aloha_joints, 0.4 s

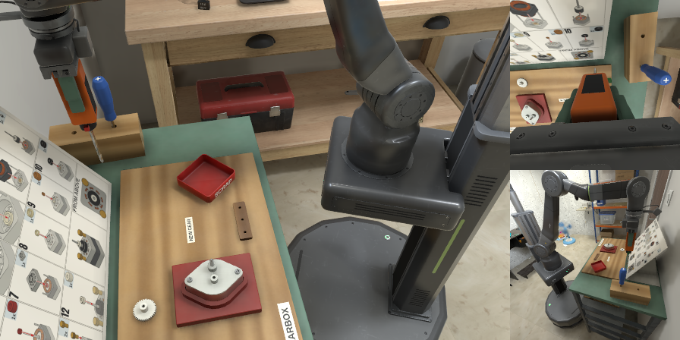R joints -33 39 51 0 90 8, 595 265 1112, 0 0 -100, 42 -91 0, 42. Torso joints 435. Base. Camera 178 780 1564, 15 -67 -73, -98 -22 0
[-0.569, 0.674, 0.886, -0.002, 1.576, 0.138, 0.38, 0.435, 0.000, 0.000, 0.000]

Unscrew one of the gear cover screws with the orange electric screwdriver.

[-0.733, 0.587, 1.014, 0.001, 1.536, 0.301, 0.29, 0.435, 0.000, 0.000, 0.000]
